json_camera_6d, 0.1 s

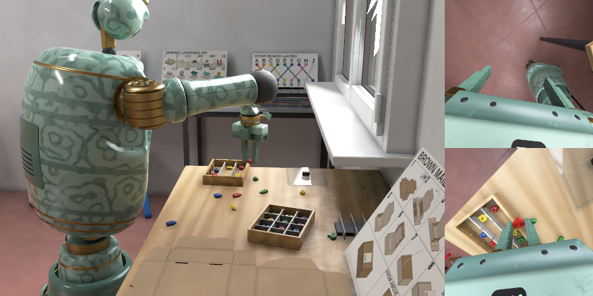R 93 36 1639, 1 96 29, 86 14 -50, 25. L -335 -96 1864, 1 96 29, 57 23 -79, 110. Base. Camera 574, -1 -96 -29
{"right": {"position": [0.093, 0.036, 1.639], "rotation": [0.514, -0.252, 0.820, 0.858, 0.136, -0.496], "gripper": 0.025}, "left": {"position": [-0.335, -0.096, 1.864], "rotation": [0.823, -0.172, 0.542, 0.568, 0.231, -0.790], "gripper": 0.110}, "base": [0.000, 0.000, 0.000]}

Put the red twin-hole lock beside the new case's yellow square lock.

{"right": {"position": [0.071, 0.036, 1.646], "rotation": [0.774, -0.188, 0.605, 0.633, 0.217, -0.743], "gripper": 0.021}, "left": {"position": [-0.335, -0.096, 1.864], "rotation": [0.823, -0.173, 0.541, 0.568, 0.231, -0.790], "gripper": 0.110}, "base": [0.000, 0.000, 0.000]}
